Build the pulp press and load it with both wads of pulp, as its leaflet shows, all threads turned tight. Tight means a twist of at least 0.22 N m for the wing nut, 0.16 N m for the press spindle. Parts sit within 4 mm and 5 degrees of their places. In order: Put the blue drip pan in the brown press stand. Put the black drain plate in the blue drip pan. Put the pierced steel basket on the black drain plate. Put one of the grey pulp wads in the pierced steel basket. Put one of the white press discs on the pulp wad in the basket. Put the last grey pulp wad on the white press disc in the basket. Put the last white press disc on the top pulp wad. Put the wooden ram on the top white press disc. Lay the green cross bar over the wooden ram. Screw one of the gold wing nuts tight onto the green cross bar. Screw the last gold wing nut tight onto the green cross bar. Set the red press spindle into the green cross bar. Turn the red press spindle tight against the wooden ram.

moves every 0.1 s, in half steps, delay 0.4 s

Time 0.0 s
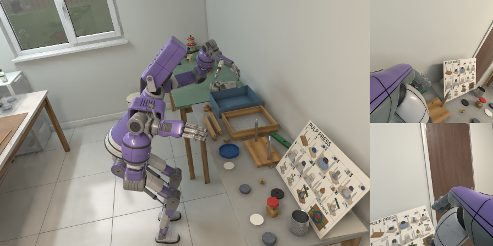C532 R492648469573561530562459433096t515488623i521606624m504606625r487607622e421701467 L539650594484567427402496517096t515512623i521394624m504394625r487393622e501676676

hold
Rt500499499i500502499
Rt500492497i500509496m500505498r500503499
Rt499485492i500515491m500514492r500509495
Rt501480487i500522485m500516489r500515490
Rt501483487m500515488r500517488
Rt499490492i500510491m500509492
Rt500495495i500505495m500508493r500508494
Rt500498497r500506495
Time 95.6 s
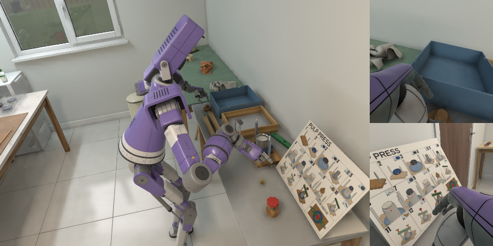C532 R567713499556576531549500413055t515499624i515594626m506543574r490540566e489682442 L508731685541575448422500438028t515483624i515423625m506456574r490460566e408680655

hold
hold
hold
Lt500498500i500501500
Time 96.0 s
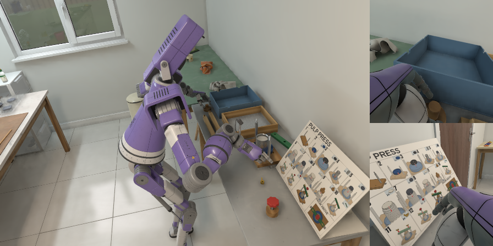C532 R567713499556576531549500413055t515499624i515594626m506543574r490540566e489682442 L510737681541575448422500437028t515483624i515423625m506456574r490460566e410682655

Lt500495500i500505500
Lt500495500
Lt500495500i500505500
Lt500496500i500505500
Lt500496500
Lt500496500i500505500
Lt500496500i500505500
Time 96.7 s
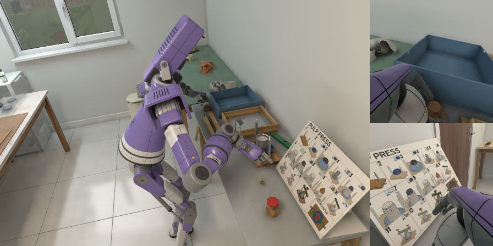C532 R567713499556576531549500413055t515499624i515594626m506543574r490540566e489682442 L510737681541575448422500437022t515479624i516427625m506456574r490460566e410682655

Lt500496500i500505500
Lt500495500i500505500
Lt500495500i500505500
Lt500498499i500503499
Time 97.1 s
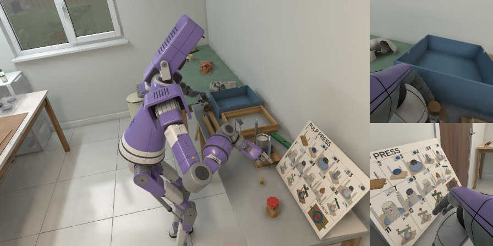C532 R567713499556576531549500413055t515499624i515594626m506543574r490540566e489682442 L510737681541575448422500437015t515474625i516432625m506456574r490460566e410682655

Lt500492497i501508497m500500498r500500498
Lt501487496i502513496m500500497r500500497
Lt501485496i502513496
Li502513496m500500497r500500497
Lm500500497r500500497
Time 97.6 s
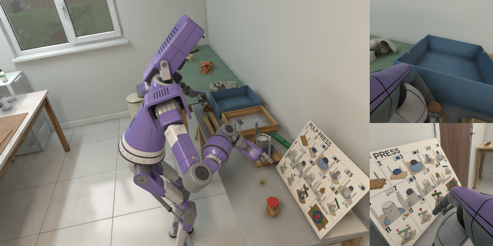C532 R567713499556576531549500413055t515499624i515594626m506543574r490540566e489682442 L510737682542575448422500437010t515472625i515436626m506456574r490460566e410682655

Lm500500497
Lm500500497r500500497
L500498500
L502474498t502486496m500500497r500499497
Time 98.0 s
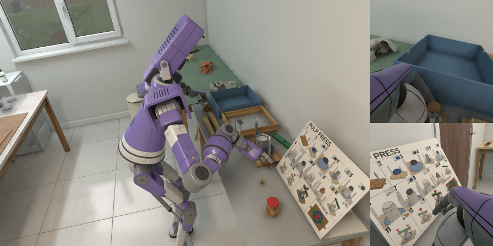C532 R567713499556576531549500413055t515499624i515594626m506543574r490540566e489682442 L510737681541575448422500437009t515471624i516437625m506456571r490460563e410682655

L503442495e485462515
L515414476i501514496m500500497r500499498e480444520
L526404454e483438523
L540406435
L546420422500502500500m500499498r500499499
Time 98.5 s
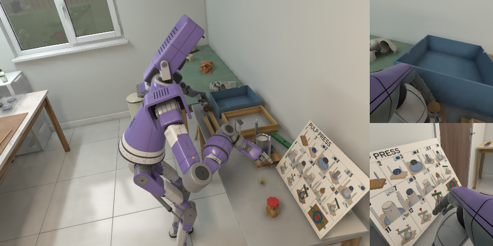C532 R567713499556577531549500413055t515499624i515594626m506543574r490540566e489682442 L511736681542575448422500437009t515471624i516437625m506456567r490460559e410682655

L555438407498506500500
L559462398498510500500
L563480392498512500500
L565492391498512500500
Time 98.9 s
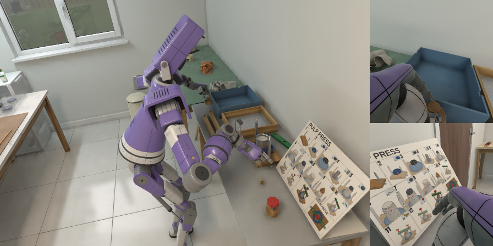C532 R567713499556577531549500413055t515499624i515594626m506543574r490540566e490683442 L515717673541575449422500437009t515471624i515437625m506456564r490459557e406669660

L560498394498510500500
L556496395500508500500
L549494400500506498500
L542494411
